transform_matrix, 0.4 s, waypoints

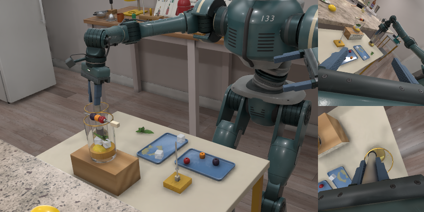R 588 -331 162, 17 -4 -98, -21 -98 0, 24. L 336 210 279, 53 -82 -20, -74 -57 37, 110. Base. Camera 1349 583 695, -69 -57 -44, -62 78 -6
right matrix: 0.961 -0.215 0.172 0.588 -0.211 -0.977 -0.039 -0.331 0.177 0.002 -0.984 0.162; gripper: 0.024
left matrix: 0.415 -0.738 0.532 0.336 0.051 -0.565 -0.823 0.210 0.908 0.369 -0.197 0.279; gripper: 0.110
base: 0.000 0.000 0.000

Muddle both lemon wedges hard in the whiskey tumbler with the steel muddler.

right matrix: 0.859 -0.494 0.136 0.588 -0.487 -0.870 -0.080 -0.333 0.158 0.003 -0.987 0.148; gripper: 0.001
left matrix: 0.418 -0.737 0.531 0.338 0.050 -0.566 -0.823 0.209 0.907 0.370 -0.200 0.279
